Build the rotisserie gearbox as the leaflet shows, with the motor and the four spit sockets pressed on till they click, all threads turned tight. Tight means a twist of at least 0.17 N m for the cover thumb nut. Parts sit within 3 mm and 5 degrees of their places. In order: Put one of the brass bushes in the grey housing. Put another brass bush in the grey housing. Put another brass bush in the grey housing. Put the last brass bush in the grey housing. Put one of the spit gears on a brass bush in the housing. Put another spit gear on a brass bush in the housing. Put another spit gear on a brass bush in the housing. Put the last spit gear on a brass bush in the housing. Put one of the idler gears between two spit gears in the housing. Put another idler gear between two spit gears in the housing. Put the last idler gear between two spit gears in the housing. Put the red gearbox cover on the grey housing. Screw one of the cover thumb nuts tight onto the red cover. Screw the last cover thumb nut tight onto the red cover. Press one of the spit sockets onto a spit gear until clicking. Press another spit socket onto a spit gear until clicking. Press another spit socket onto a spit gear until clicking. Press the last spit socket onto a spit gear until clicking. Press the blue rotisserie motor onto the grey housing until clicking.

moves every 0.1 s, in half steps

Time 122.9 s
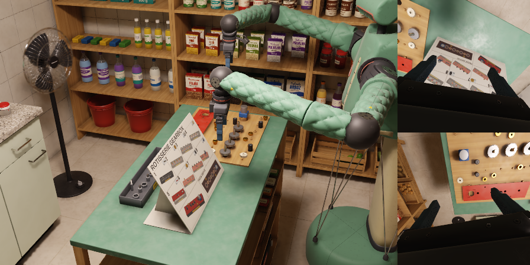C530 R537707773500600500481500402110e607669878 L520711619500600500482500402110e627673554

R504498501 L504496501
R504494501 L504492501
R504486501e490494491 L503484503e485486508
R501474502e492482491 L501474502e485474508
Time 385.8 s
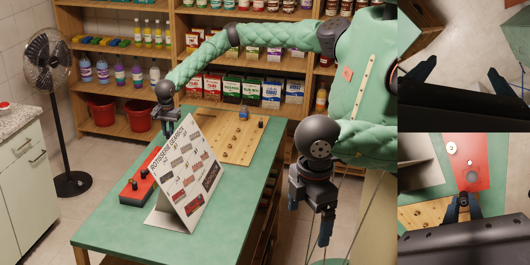C530 R462745674500600500406500533021e542665769 L555661431500600500532500405110e681624427

R444496408499506502500
R444498408499506502500
R452508410500506500500
R455512420500506500500
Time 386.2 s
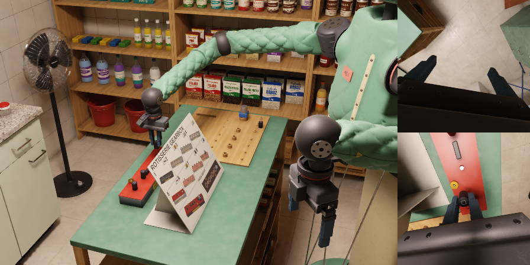C530 R452746657500600500407500537021e529669753 L555661431500600500532500405110e682624427

R469520443499504502500
R482522470
R495516490
hold
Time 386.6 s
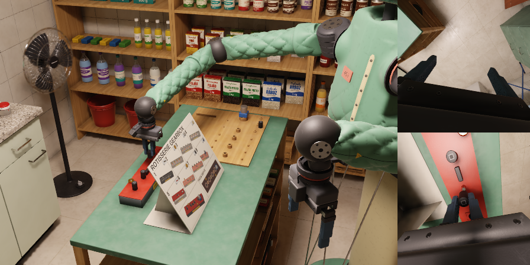C530 R446750646500600500408500539021e524673744 L555661431500600500532500405110e682624427

hold
hold
hold
hold
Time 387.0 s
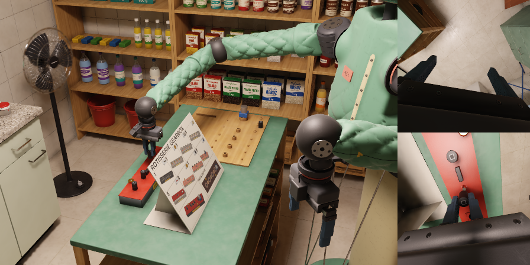C530 R446750645500600500408500539021e524673744 L556661431500600500532500405110e682624427

R499498504
hold
R501498504500502500500
hold
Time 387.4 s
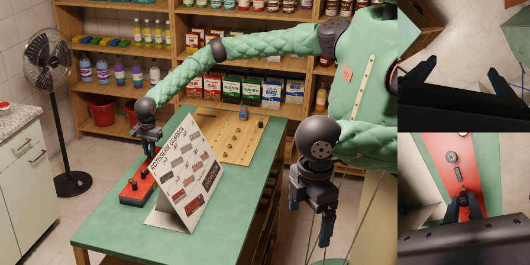C530 R445751646500600500408500540021e524673744 L555661431500600500532500405110e682624427

R501498502500500500500
hold
R501508502
R503524503
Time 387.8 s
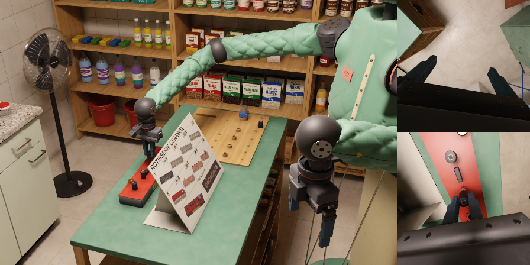C530 R445752646500600500408500540021e524673744 L555661431500600500532500405110e682624427

R503536503
R503534503
R501528502
R501520504
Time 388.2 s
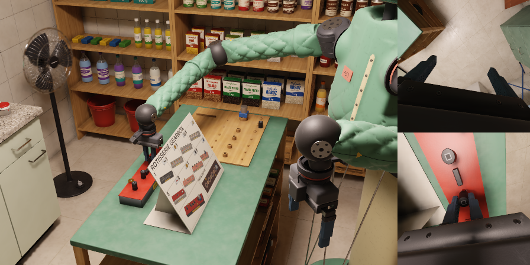C530 R446759646500600500408500540021e525676742 L555661431500600500532500405110e682624427

R501512502
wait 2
R501498502
hold
R501502502
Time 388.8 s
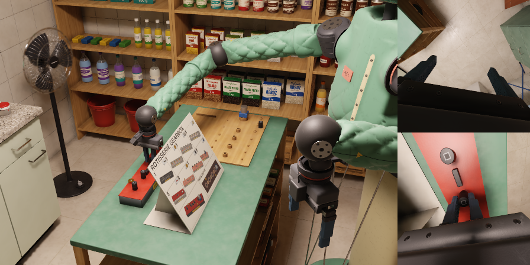C530 R446760646500600500408500540021e525677742 L555661431500600500532500405110e682624427

R501508502
R501512502
R501516502
R501516502
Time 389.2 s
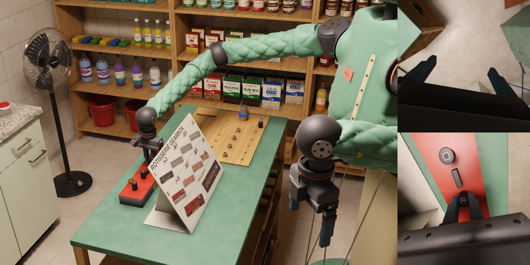C530 R446761646500600500408500540021e525677742 L556661431500600500532500405110e682624427

R501518502
R501520502
R501518502
R501514502
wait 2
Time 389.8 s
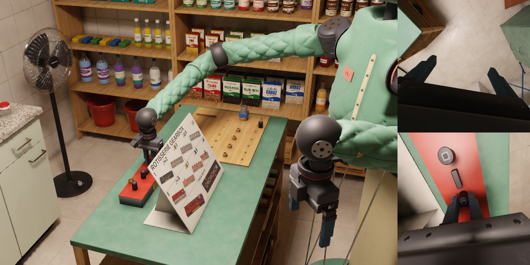C530 R446763646500600500408500540021e524678741 L556661431500600500532500405110e681624427

R501508502
R501502502
R501496502
R501490502
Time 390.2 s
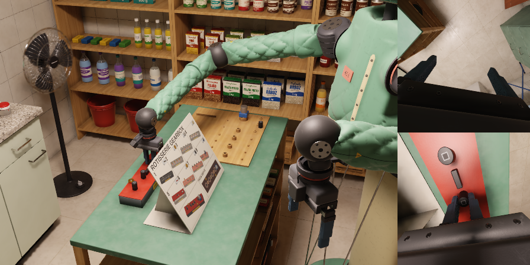C530 R446763646500600500408500540021e525678741 L555661431500600500532500405110e681624427

R501486502
R501484502
hold
hold
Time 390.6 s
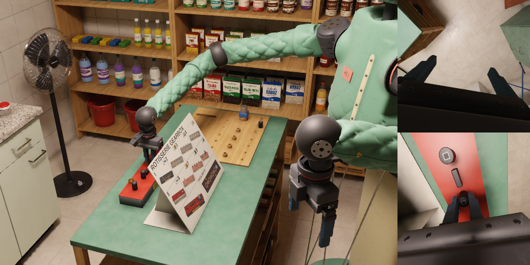C530 R446761646500600500408500540021e525677742 L555661431500600500532500405110e682624427

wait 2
R502500501
R502506501
R501510502
R501510502
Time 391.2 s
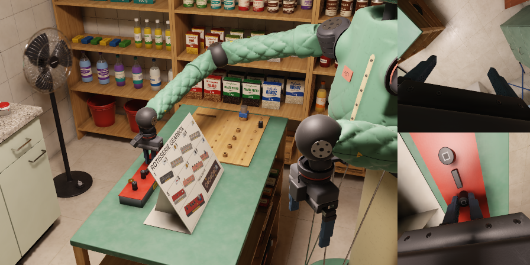C530 R446763646500600500408500540021e525678742 L555661431500600500532500405110e682624427

R501506502
R501506502500500500512
hold
hold
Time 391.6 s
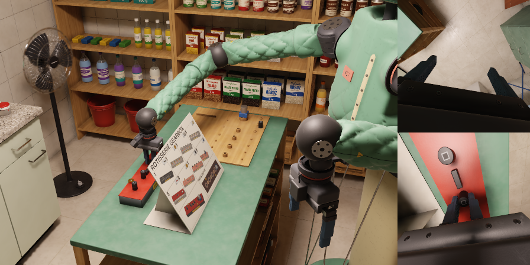C530 R446763646500600500408500540022e525678741 L556661431500600500532500405110e682624427

hold
R501494502
R503472503
R506450508
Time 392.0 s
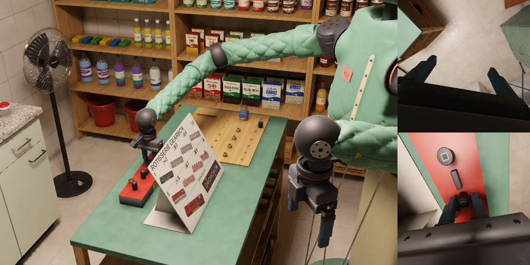C530 R446762646500600500408500540033e525677742 L555661431500600500532500405110e682624427

R514440536500496500500
R523442568500494500500e519468548
R530460593498492499500e533468564
R538478603498490499500
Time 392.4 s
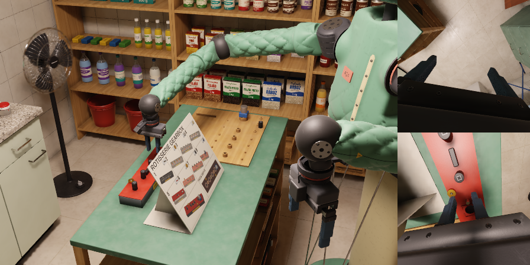C530 R450751657499600500407499536033e530670753 L555661431500600500532500405110e682624427

R543492607500490500500
R545496606501490498500
R553498602501490498500
R562498592500490500500
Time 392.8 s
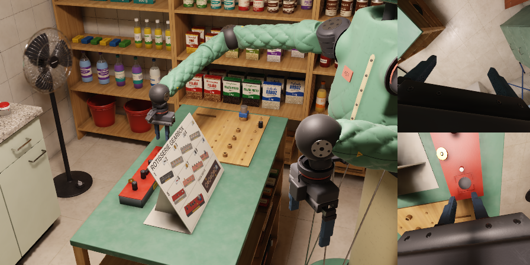C530 R457750676500600500405500530033e542665770 L555660431500600500532500405110e682624427

R575500585500488500500
R584498582500488500500
R589498573501490498500
R594498568501490498500
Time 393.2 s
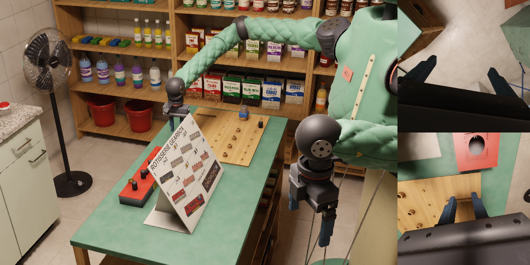C530 R473751693499600500402499522033e558659784 L555661431500600500532500405110e682624427

R597498561498488499500
R600498557500490500500
R601498553500490500500
R604498550501490498500
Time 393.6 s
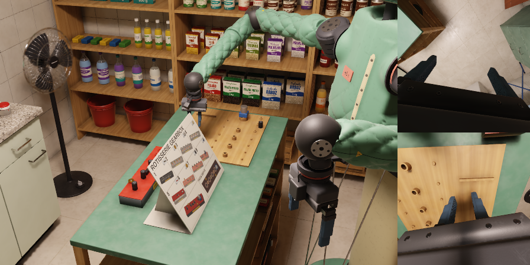C530 R495751707499600500401499514033e575651796 L555660431500600500532500405110e681624427

R603498548501490498500
R601498545500490500500
R603498546498490499500
R605498546499490498500
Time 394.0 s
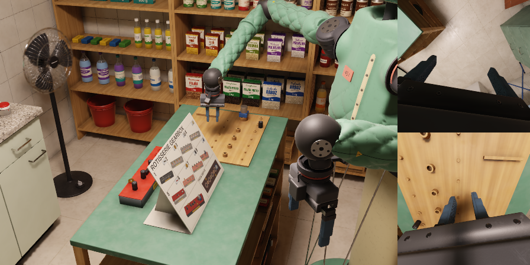C530 R514751715499600500400499507033e591640803 L555660431500600500532500405110e681624427

R605500546501490498500e570458523
R605498546500490500500
R603496546500490500500
R607498547501490498500
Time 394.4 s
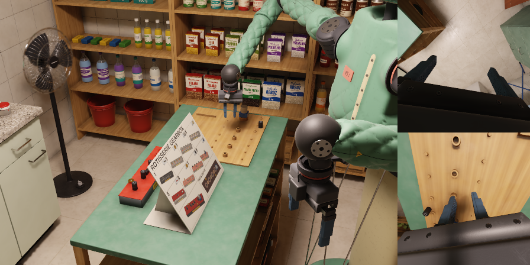C530 R537751726499600500400499499033e607629808 L555660431500600500532500405110e681624427

R605500546501490498500e570446509
R603502546498490499500e574446506
R605506548498490499500e569448500
R603516546500490500500e557450498
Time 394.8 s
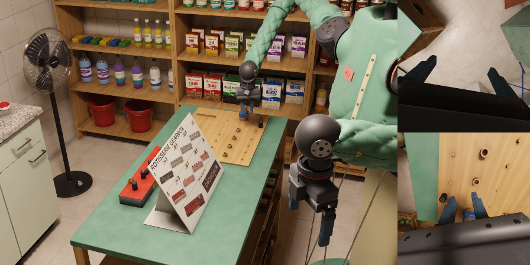C530 R556751734500600500400500493033e624617809 L555661431500600500532500405110e681624427

R592534540500490500500e532468497
R578550534501492498500
R547552523501496498500
R522542511
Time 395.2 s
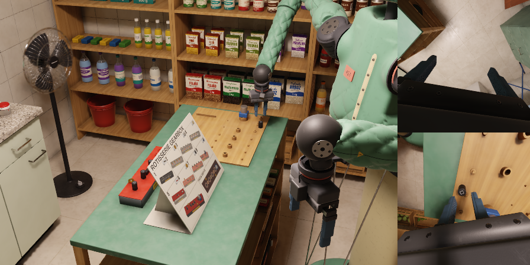C530 R574760742500600500401500486033e627612808 L556661431500600500532500405110e680623427

R507526506
R504508501
hold
hold
